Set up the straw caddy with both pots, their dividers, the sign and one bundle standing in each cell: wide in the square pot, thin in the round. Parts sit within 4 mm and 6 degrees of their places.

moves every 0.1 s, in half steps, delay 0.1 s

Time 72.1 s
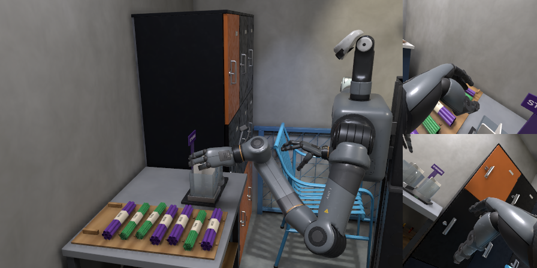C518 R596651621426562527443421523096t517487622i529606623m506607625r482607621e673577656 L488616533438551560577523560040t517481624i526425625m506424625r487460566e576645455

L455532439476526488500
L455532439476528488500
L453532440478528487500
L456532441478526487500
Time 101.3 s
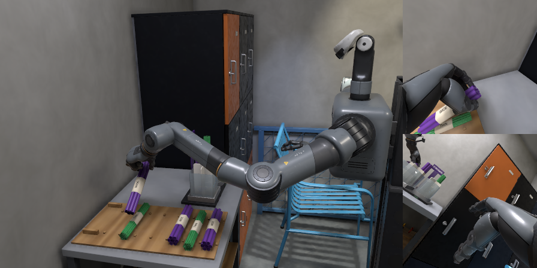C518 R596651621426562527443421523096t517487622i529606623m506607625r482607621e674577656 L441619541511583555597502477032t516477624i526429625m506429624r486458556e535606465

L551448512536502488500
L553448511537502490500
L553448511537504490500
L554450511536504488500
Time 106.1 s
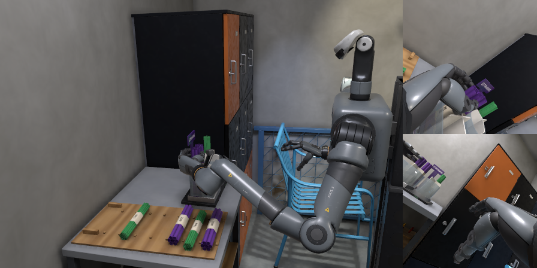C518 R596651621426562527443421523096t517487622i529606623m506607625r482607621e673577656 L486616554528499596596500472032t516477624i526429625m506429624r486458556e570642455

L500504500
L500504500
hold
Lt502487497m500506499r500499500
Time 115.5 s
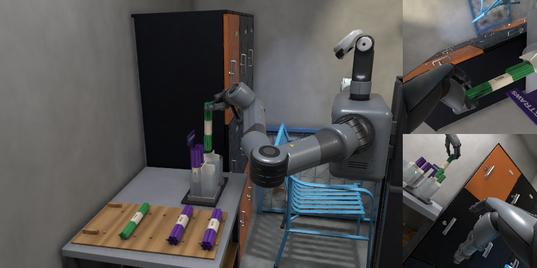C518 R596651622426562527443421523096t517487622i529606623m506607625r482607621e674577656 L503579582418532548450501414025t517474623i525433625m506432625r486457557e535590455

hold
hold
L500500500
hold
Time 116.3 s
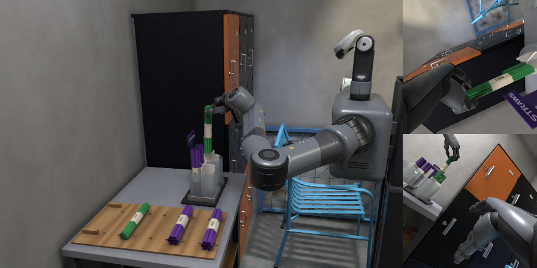C518 R596651621426562527443421523096t517487622i529606623m506607625r482607621e673577656 L503581583419532549448501414025t517474623i525433625m506432625r486457557e535591455

L503498497492500494500
L501500498493500496500
L502500499495500497500
hold
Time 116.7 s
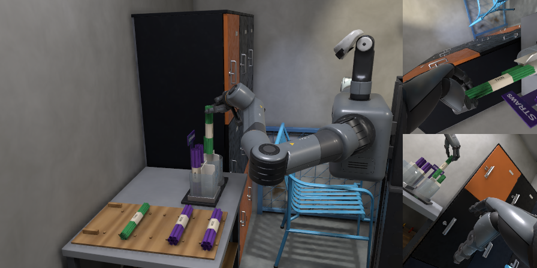C518 R596651621426562527443421523096t517487622i529606623m506607625r482607621e673577656 L503581582420537547448498414025t516474623i525434625m506432625r486457557e535587455

hold
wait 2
L500502500
L500506500499500498500
L500514500
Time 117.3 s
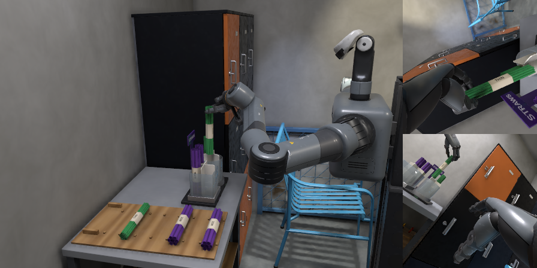C518 R596651621426562527443421523096t517487622i529606623m506607625r482607621e673577656 L503581582420538547448498414025t516474623i525434625m506432625r486457557e535587455

L500520500
L500526500
L501532502
L501544502
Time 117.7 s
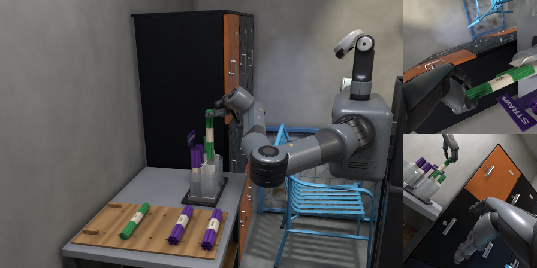C518 R596651621426562527443421523096t517487622i529606623m506607625r482607621e673577656 L503586582421539547448498414025t516474623i525434625m506432625r486457557e535589455

L501558502
L498576501
L498590501
L498588501
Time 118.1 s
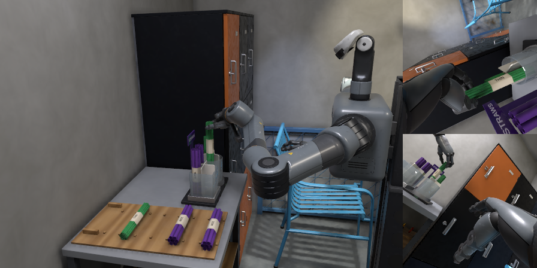C518 R596651621426562527443421523096t517487622i529606623m506607625r482607621e673577656 L503600583421539547448498414025t516474623i525434625m506432625r486457557e536596454

L500574500
L502550499
L502530499
L500512500
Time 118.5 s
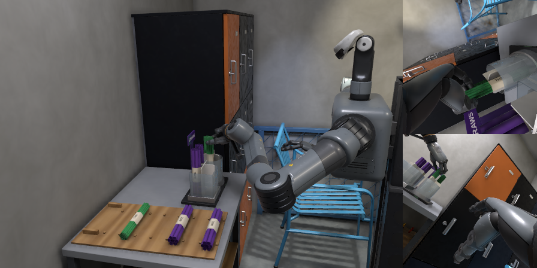C518 R596651621426562527443421523096t517487622i529606623m506607625r482607621e673577656 L503614583421539547448498414025t516474623i525434625m506432625r486457557e540607454

L500504500
hold
hold
L498502501502500499500
hold
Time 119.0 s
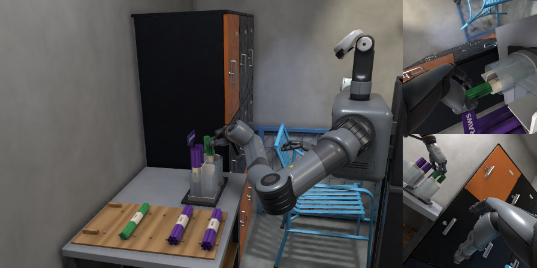C518 R596651621426562527443421523096t517487622i529606623m506607625r482607621e673577656 L503615583421539547448498414025t516474623i525434625m506432625r486457557e540608454

L498504501
L500504500
hold
hold
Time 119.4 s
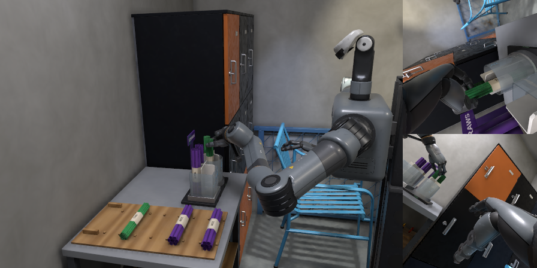C518 R596651621426562527443421523096t517487622i529606623m506607625r482607621e673577656 L502616583421538547448498414025t516474623i525434625m506432625r486457557e541609454

L500502500t501491498i500504499m500506498
Lt500497500i500501500m500502500
Lt500501500i500499500m500499500
L500502500t500501500i500498500
Lt500501500i500498500m500498500
Lt500502500i500497500m500497500
Lt500503500i500496500m500496500
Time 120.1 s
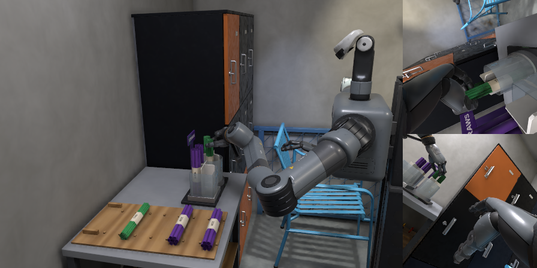C518 R596651621426562527443421523096t517487622i529606623m506607625r482607621e673577656 L502616583421539547448498414028t516476624i525432625m506430625r486457557e541609454

L502496499m500498500r500501502
L507474496t501502500r500501505
L513452488501500498500i500499500r500502506
L510438477503492495500r500502506
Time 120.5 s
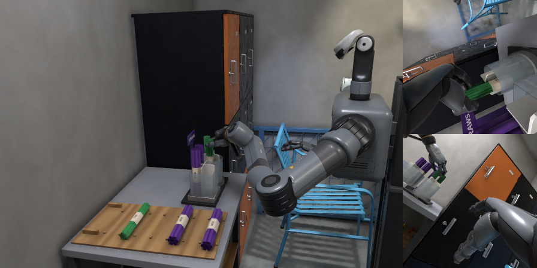C518 R596651621426562527443421523096t517487622i529606623m506607625r482607621e673577656 L503614583421539547448499414034t516479624i526428625m506427625r487458559e541608454

L504436466504482491500r500501505
L493448456507474488500
L482466453509470485500r500500502
L475480451511466485500
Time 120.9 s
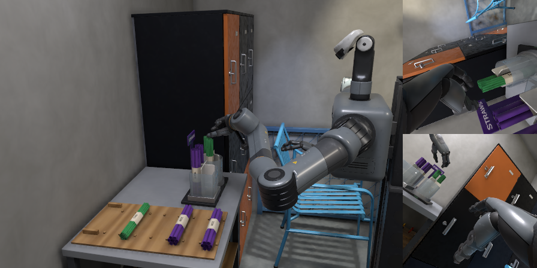C518 R596651621426562527443421523096t517487622i529606623m506607625r482607621e674577656 L504602576418542540458504409035t517479624i526428625m506427625r487460565e541603450

L472484449511466485500r500500501
L472488449511466485500
L472492449509466485500
L470496450509466485500
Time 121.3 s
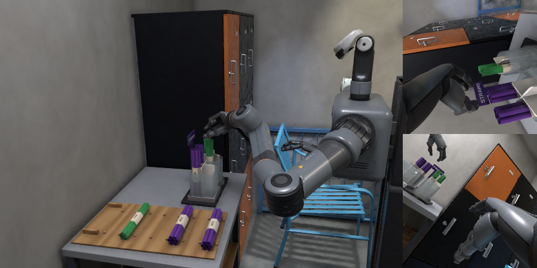C518 R596651621426562527443421523096t517487622i529606623m506607625r482607621e673577656 L498598564416549523483516403035t517479624i526428625m506427625r487460567e544605446

L470500450511468485500
L470504450510468483500
L470508450508466483500
L471514452509466485500
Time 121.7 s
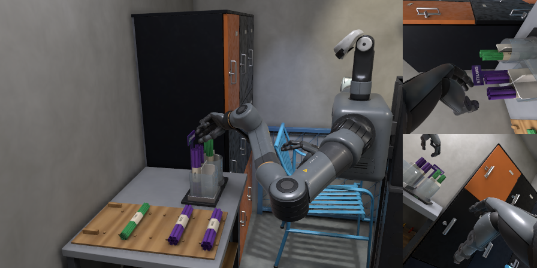C518 R596651621426562527443421523096t517487622i529606623m506607625r482607621e673577656 L492599553419558507509523403035t517479624i526428625m506427625r487460567e547607444

L471518454509468485500
L471524454509468485500
L472530456511466485500
L475538461511466485500
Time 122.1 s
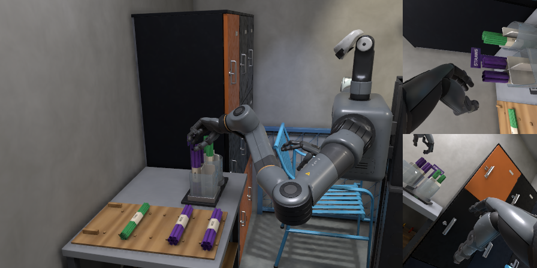C518 R596651621426562527443421523096t517487622i529606623m506607625r482607621e673577656 L486603542427568492535527410035t517479624i526428625m506427625r487460567e549609443

L478542464508466483500
L480548470508466483500
L483550475509468485500
L486552479509468485500
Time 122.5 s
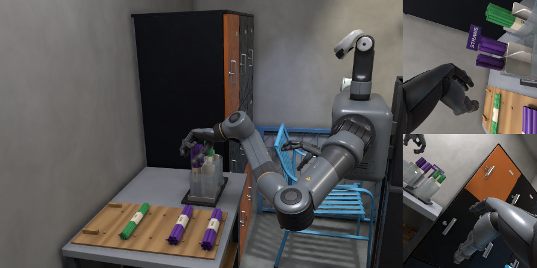C518 R596651621426562527443421523096t517487622i529606623m506607625r482607621e673577656 L481612533439577481559528424035t517479624i526428625m506427625r487460567e550614445

L487554481509468485500
L488556485511468485500
L491560488510468483500
L491558490508466483500
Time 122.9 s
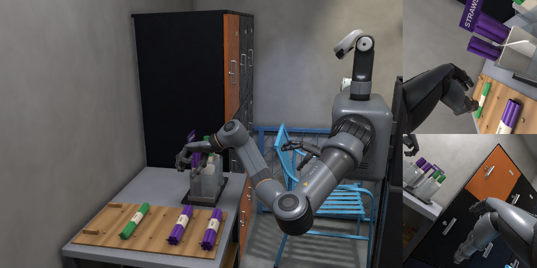C518 R596651621426562527443421523096t517487622i529606623m506607625r482607621e673577656 L479624529454585474578525443035t517479624i526428625m506427625r487460567e551620449

L492558494509466485500
L495560495509468485500
L495562495509470485500e502522524
L497562497507476488500e505518517
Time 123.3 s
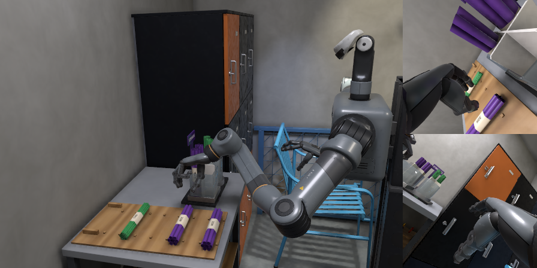C518 R596651621426562527443421523096t517487622i529606623m506607625r482607621e673577656 L478637527471591471592518466035t517479624i526428625m506427625r487460567e551627456

L498558499504484493500e507516513
L499538498
L500512500502498499500
hold
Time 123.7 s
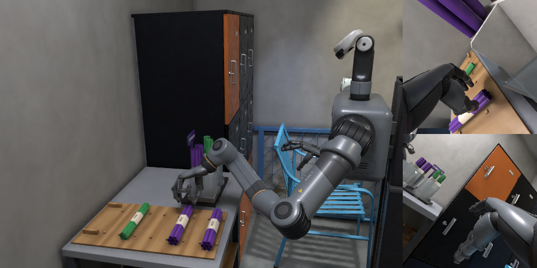C518 R596651621426562527443421523096t517487622i529606623m506607625r482607621e673577656 L478649527481594471597513478035t517479624i526428625m506427625r487460567e552630458

L500500500500500500500
L500500500
hold
hold
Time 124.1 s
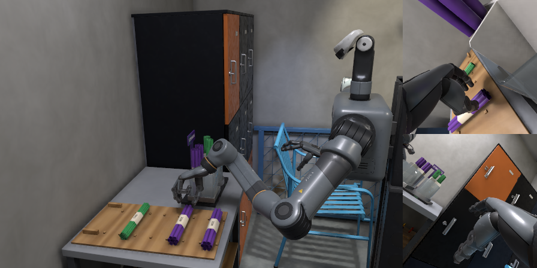C518 R596651621426562527443421523096t517487622i529606623m506607625r482607621e674577656 L478649527481594471597513479035t517479624i526428625m506427625r487460567e552630458

hold
L502522499t500503500i500497500m500498500
L502542499498500501500m500497500
L502548499
L500538500
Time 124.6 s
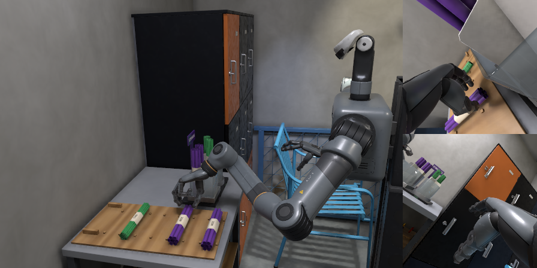C518 R596651621426562527443421523096t517487622i529606623m506607625r482607621e673577656 L478653527481594471597513479039t517481624i526426625m506426625r487460567e553631458

L500522500
hold
hold
hold
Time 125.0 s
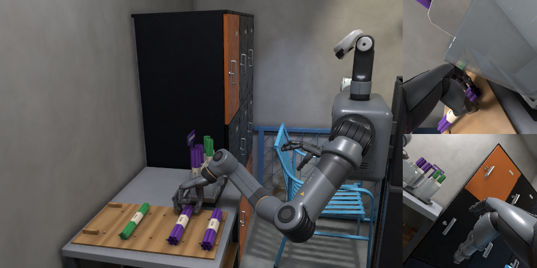C518 R596651621426562527443421523096t517487622i529606623m506607625r482607621e673577656 L478659527481594470597513479041t517482624i526425625m506424625r487460567e555632458

L500502500t500494500i500505500m500506500
hold
Li500505500m500506500
Lt500499500i500501500m500501499
Lt500495499i500502500m500503499r500500499
Lt501489498i500505499m500505498r500500497
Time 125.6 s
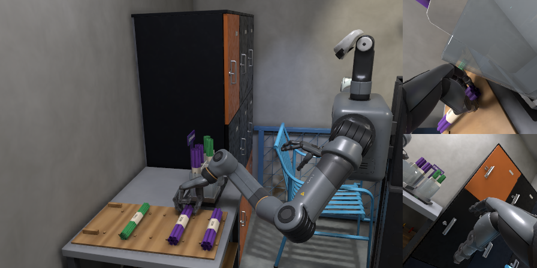C518 R596651621426562527443421523096t517487622i529606623m506607625r482607621e673577656 L478659527481594471597513479033t517479624i526429625m506429625r487460567e555632458

Lt501486497i500507499m500507498
L501496502r500500497
L502472501502500499500t501487497i499507498m500507498r500500497
L503446505508498500500r500500497
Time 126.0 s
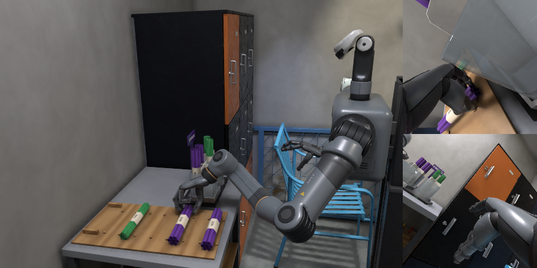C518 R596651621426562527443421523096t517487622i529606623m506607625r482607621e673577656 L478659527481594470597513479031t517477623i526429625m506430625r487460564e555632458

L509428510519494501500m500507498r500500497
L515422519528492503500r500500497e495498503
L518422520534490504500
L518426520536490503500r500499498
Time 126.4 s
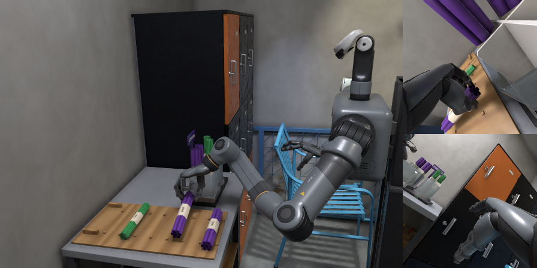C518 R596651621426562527443421523096t517487622i529606623m506607625r482607621e673577656 L480645530481596482597517484031t517477623i526429624m506430625r487460560e554632459

L518430520537488501500
L518432520538488502500
L518432520536488503500r500499499
L518432522536490503500
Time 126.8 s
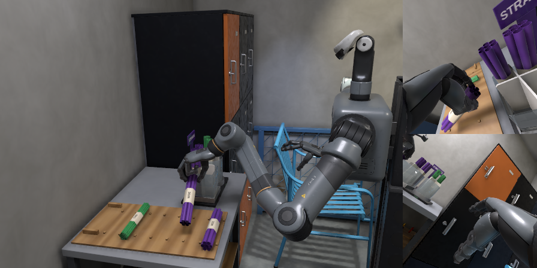C518 R596651621426562527443421523096t517487622i529606623m506607625r482607621e673577656 L484630535479597508598521497031t517477623i526429624m506430625r487459558e555635462

L518432522536490503500
L518432522536490503500r500499499e498508525
L518434522536488503500e497506528
L520434522538488502500e496508534
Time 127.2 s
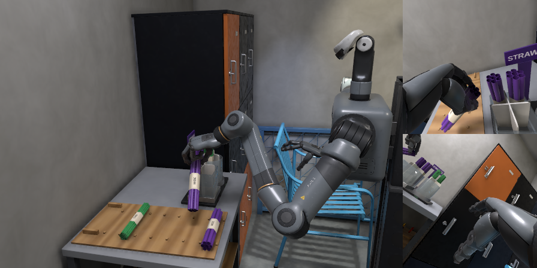C518 R596651621426562527443421523096t517487622i529606623m506607625r482607621e673577656 L487615540476592532597522511031t517477623i526429624m506430625r487458557e555637468

L521434524538490502500
L519436524536490503500
L519434524536488505500
L521434524538488502500
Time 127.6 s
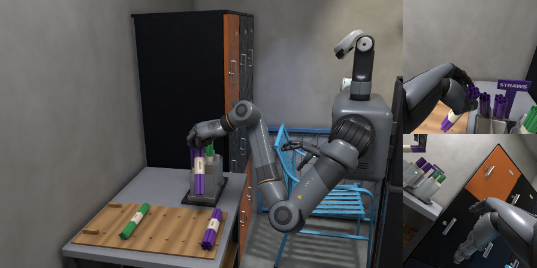C518 R596651621426562527443421523096t517487622i529606623m506607625r482607621e673577656 L491600546470579553595519524031t517477623i526429624m506430625r486457557e554639476

L521436525538490502500
L522438527538490502500
L524438529536490503500e493496543
L525442531536488503500e495494543
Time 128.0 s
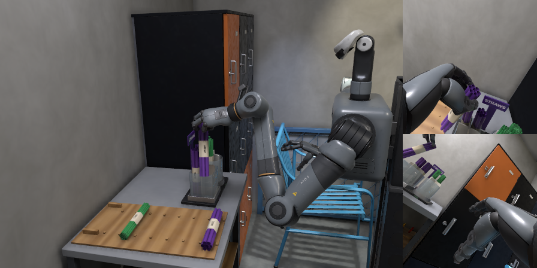C518 R596651621426562527443421523096t517487622i529606623m506607625r482607621e673577656 L496586552463561571592512537031t517477623i526429624m506430625r486457557e553639486

L528450536536488503500e501498543
L529466538536490503500e510506539
L520506528528494503500
L510542516517496502500
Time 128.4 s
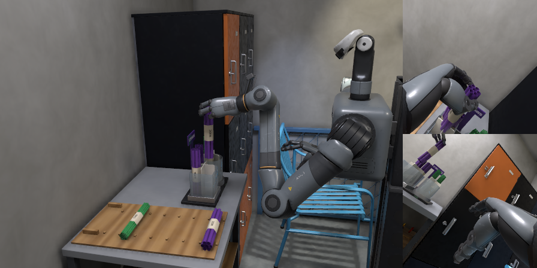C518 R596651621426562527443421523096t517487622i529606623m506607625r482607621e674577656 L501575560456539581588503547031t517477623i526429624m506430625r486457557e553639495

L505538505508498500500
L502516499
hold
hold
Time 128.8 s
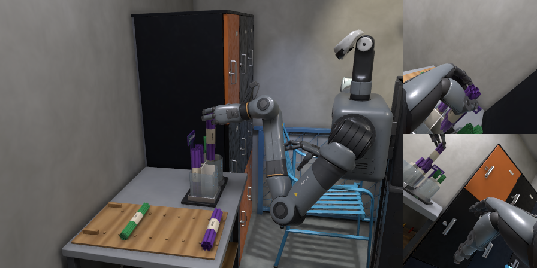C518 R596651621426562527443421523096t517487622i529606623m506607625r482607621e673577656 L503580562454532583587500549031t517477623i526429624m506430625r486457557e560644493

hold
hold
hold
hold
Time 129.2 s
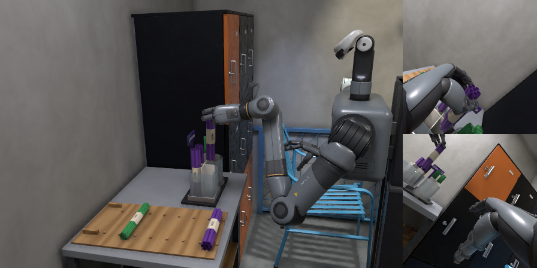C518 R596651621426562527443421523096t517487622i529606623m506607625r482607621e673577656 L502580562454532583587500549031t517477623i526429624m506430625r486457557e560644493

L500502500496500499500
L498506501493500498500
L498506501493500498500
L498506501493500498500
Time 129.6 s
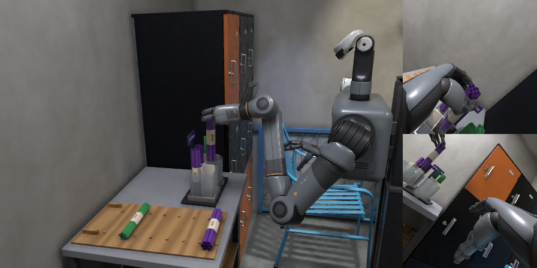C518 R596651621426562527443421523096t517487622i529606623m506607625r482607621e673577656 L502581562454535582587500549031t517477623i526429624m506430625r486457557e559644493

L500512500
L500520500
L495526497
L490532494
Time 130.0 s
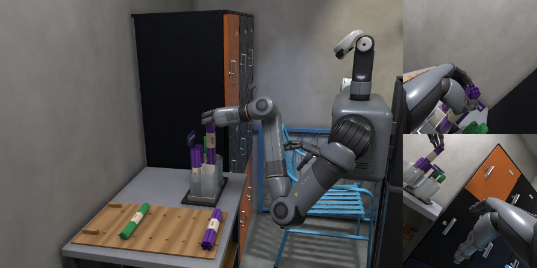C518 R596651621426562527443421523096t517487622i529606623m506607625r482607621e673577656 L502585562455538581587501549031t517477623i526429624m506430625r486457557e560644492

L493544496e526516466
L498558501e535520460
L501576504e550526456
L503590505e562526453
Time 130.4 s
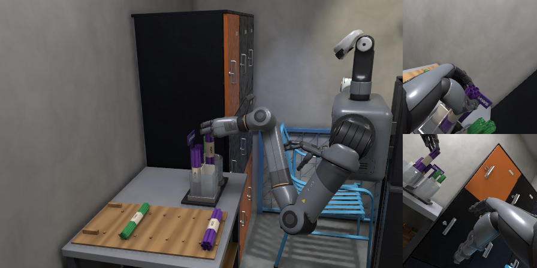C518 R596651621426562527443421523096t517487622i529606623m506607625r482607621e673577656 L501595562455538581587501549031t517477623i526429624m506430625r486457557e566648486

L503586503e559520456
L502572499e547512465
L500552500e531508475
L500532500t502486497
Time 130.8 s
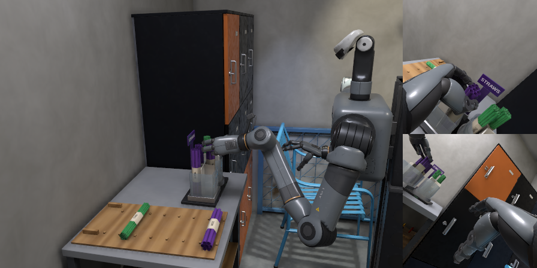C518 R596651621426562527443421523096t517487622i529606623m506607625r482607621e673577656 L501612562454538581587501549031t517477623i526429624m506430625r486457557e578652476

L500514500
L500504500
L500500500499500498500
hold
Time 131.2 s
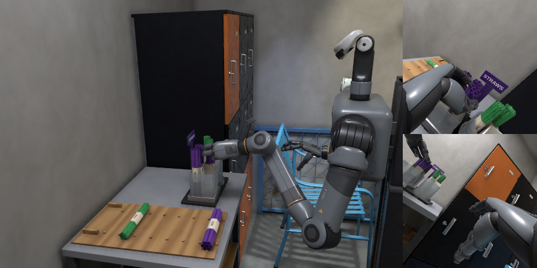C518 R596651621426562527443421523096t517487622i529606623m506607625r482607621e673577656 L501615562455538581587501549031t517477623i526429624m506430625r486457557e580653474

hold
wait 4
L499498498
hold
hold
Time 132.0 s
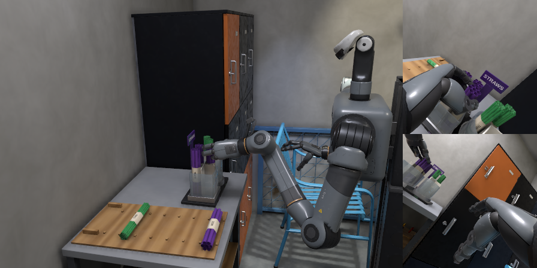C518 R596651621426562527443421523096t517487622i529606623m506607625r482607621e673577656 L501615562455538581587501549031t517477623i526429624m506430625r486457557e580653475

L500500500
L501502502
L501504502
L501506502
L500506500
L500504500
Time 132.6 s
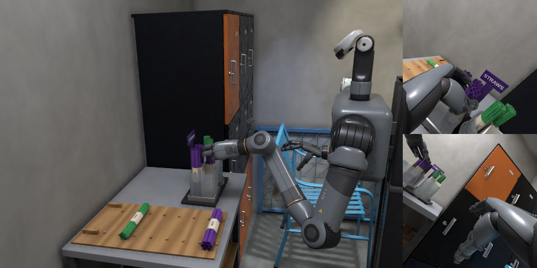C518 R596651621426562527443421523096t517487622i529606623m506607625r482607621e673577656 L501616562455538581587501549031t517477623i526429624m506430625r486457557e580653475

hold
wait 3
L500504500
hold
hold
